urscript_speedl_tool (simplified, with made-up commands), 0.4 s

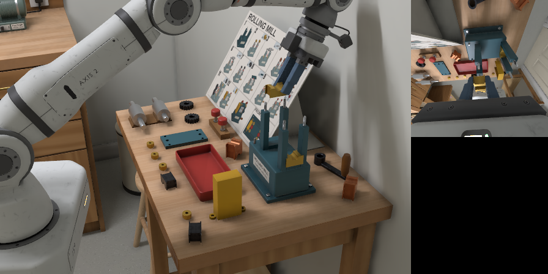R 162 468 1048, -44 88 -15, 32 0 -95, 26. Base. Camera 1551, -1 49 87, 100 3 0

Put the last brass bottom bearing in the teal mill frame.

speedl(in_tool([0.008, 0.000, 0.011, 0.00, 0.00, 0.00]), a=5)
rq_move(255)
set_base([0.000, 0.000, 0.000])
